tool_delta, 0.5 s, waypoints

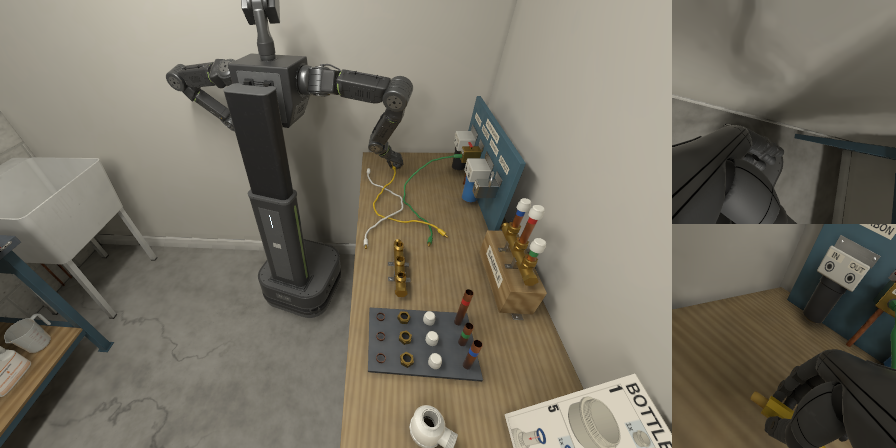R 247 829 1352, 1 97 25, 100 -2 3, 11, tips 14 30 104, 19 54 105, 5 53 104, -8 35 48, -18 35 43. L -394 756 1507, 86 28 -42, 3 -86 -51, 81, tips 13 10 103, 18 -89 104, 3 -90 105, -11 -90 102, -24 -88 86. Base. Camera 1723, -3 66 75, 100 5 0

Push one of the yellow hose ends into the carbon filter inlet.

R530542416502515555489t504530485i499484494m499485493r500499501l500500500 L500500500 B500500500
